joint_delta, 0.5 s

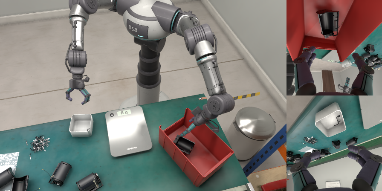R joints 118 -2 28 68 -43 -23 -58, 505 -27 907, 53 23 -82, -25 96 11, 47, tips 0 -30 84, 8 29 86, -8 29 86. L joints 123 26 -35 62 45 -73 112, 380 388 908, 20 -39 -90, 96 -8 25, 71, tips 0 42 96, 8 -40 97, -8 -40 97. Torso joints 274. Camera 809 466 1613, -52 -33 -79, -53 85 0

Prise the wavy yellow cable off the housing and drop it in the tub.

R511503503507502494499501t500499501i500500500m500500500 L547487476484480450533501t500500500i500499500m500500500
